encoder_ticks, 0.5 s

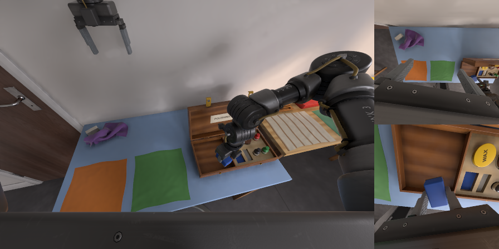R joints 96 23 -113 133 -71 -11 165, 366 -172 102, 0 1 -100, 54 -84 0, 41. L joints 136 7 -145 58 -83 62 121, 603 262 469, 0 0 -100, 0 -100 0, 110. Torso joints 740. Base. Head 0 52. Camera 126 -1 649, 62 0 -78, 0 -100 0
3135,2313,759,3565,1244,1926,3922,41,3597,2128,401,2707,1099,2749,3421,110,740,0,0,2048,2047,2636

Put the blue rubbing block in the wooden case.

3135,2310,759,3563,1243,1927,3923,37,3599,2135,407,2713,1099,2743,3423,110,740,0,0,1964,2048,2635
